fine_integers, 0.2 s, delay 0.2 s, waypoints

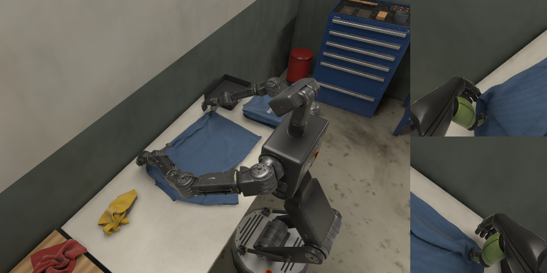R 700 -288 40, 24 0 -97, 97 0 24, 35, tips 15 22 124, 21 71 125, 4 71 125, -13 72 122, -28 74 109. L 718 260 43, 18 0 -98, -98 1 -18, 30, tips 15 -24 124, 21 -70 125, 4 -69 125, -12 -70 122, -28 -72 109. Base. Camera -187 815 1294, 44 -53 -73, -80 -60 -6
70036,-28841,3963,20933,20844,2558,3463,1461,2182,12423,2100,7143,12498,385,7147,12483,-1265,7236,12160,-2765,7397,10926,71777,25950,4338,-21209,21320,-1945,3049,1511,-2399,12389,2098,-6952,12541,388,-6946,12513,-1247,-7002,12170,-2788,-7209,10918,0,0,0

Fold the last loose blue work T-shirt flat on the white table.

69395,-28780,8875,20709,20672,2901,3530,1473,2126,12427,2097,7170,12496,388,7175,12480,-1262,7292,12157,-2760,7432,10924,70541,24579,9258,-21277,21370,-1858,3455,1510,-2190,12390,2098,-7159,12544,387,-7151,12513,-1249,-7221,12171,-2789,-7414,10918,-53,1,2
